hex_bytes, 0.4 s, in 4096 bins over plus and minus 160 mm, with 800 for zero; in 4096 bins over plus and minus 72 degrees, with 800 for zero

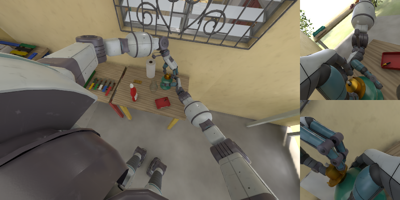R 160 752 596, -81 27 52, 54 1 84, 98, tips 21 -8 153, 30 111 155, 6 109 155. L 163 672 593, 0 100 0, -84 0 54, 46, tips 22 -24 153, 33 -94 155, 9 -87 153. Base. Camera 835, 0 89 45, 100 0 0

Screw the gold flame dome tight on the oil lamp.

8008008008008008004DD80080080080080080080080080080080D80B8008034FF8C07EE7EF8017FF8358048007E7802800800800
